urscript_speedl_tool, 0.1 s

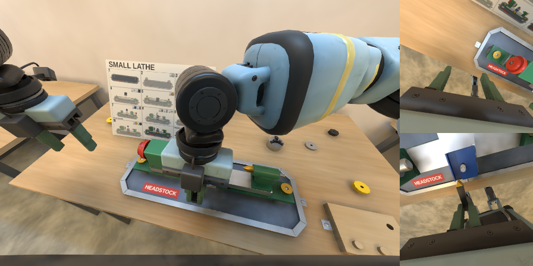R -10 294 100, -6 97 -25, 97 0 -22, 11. L -297 250 199, 0 100 1, 100 0 1, 69. Base. Head 0 46. Camera 442, 0 72 69, 100 0 0

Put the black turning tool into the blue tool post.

speedl(in_tool([0.040, -0.004, 0.030, 0.00, 0.00, 0.00]), a=5) # right
rq_move(255) # right
speedl(in_tool([0.000, 0.000, 0.000, 0.00, 0.00, 0.00]), a=5) # left
rq_move(96) # left
set_base([0.000, 0.000, 0.00])
set_head([0.00, 0.00])
